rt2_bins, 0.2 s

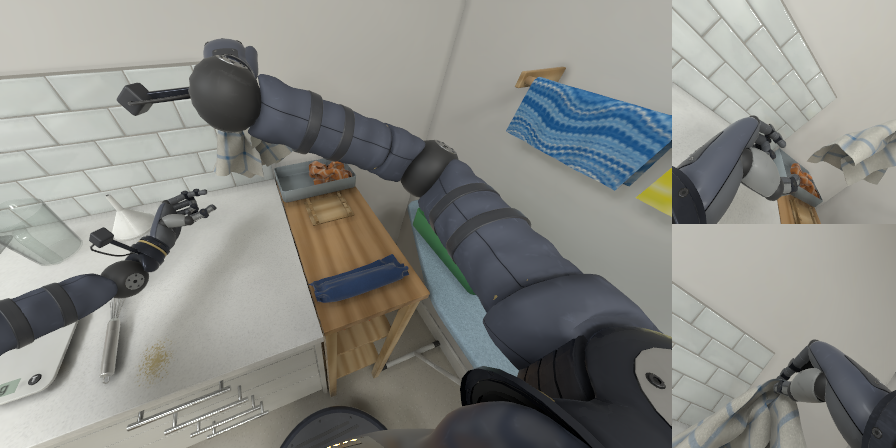R 646 -13 1297, 73 -6 -68, 68 -5 73, 0, tips 15 41 126, 17 54 126, 6 45 63, -10 43 56, -22 42 51. L 651 120 1069, 28 -96 4, -95 -28 -12, 29, tips 15 -16 124, 15 -78 125, 7 -43 74, -10 -41 66, -21 -39 59. Base. Head -20 46. Camera 126 -27 1441, 66 -24 -72, -34 -94 0

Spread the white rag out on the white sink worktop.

0 126 130 133 128 127 122 255 128 128 128 128 128 128 128 128 128 128 128 128 128 128 128 132 122 125 109 130 135 177 128 128 128 128 128 128 128 128 128 128 128 128 128 128 128 128 128 128 128 128
